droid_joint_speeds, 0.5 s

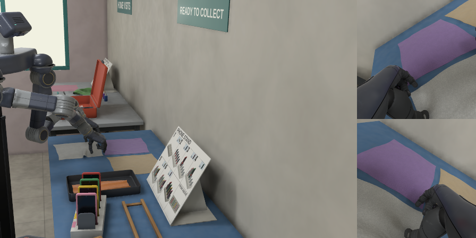R joints -31 76 -115 66 42 -49 100, 347 284 21, -8 15 -99, 87 50 0, 34, tips 15 13 125, 15 78 125, 6 44 74, -10 40 66, -21 39 60. L joints 60 -7 19 111 35 -85 -43, 240 451 21, 8 -16 -98, -87 -50 1, 36, tips 15 -11 125, 15 -80 126, 6 -43 75, -10 -40 66, -21 -39 60. Torso joints 606. Base. Camera 1176 -1644 820, -19 94 -28, 98 21 4

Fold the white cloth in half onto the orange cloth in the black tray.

[-0.02, -0.03, 0.00, -0.05, 0.00, 0.03, -0.02, 0.65, -0.001, -0.004, 0.001, 0.000, 0.013, 0.001, 0.001, -0.001, 0.000, 0.000, -0.001, 0.002, 0.000, 0.000, 0.000, -0.01, -0.01, -0.01, -0.03, -0.01, 0.04, -0.02, 0.66, -0.002, -0.002, 0.000, 0.000, -0.007, 0.001, 0.000, 0.000, 0.000, -0.002, 0.000, 0.000, 0.000, 0.000, 0.000, 0.000, 0.000, 0.000, 0.000]
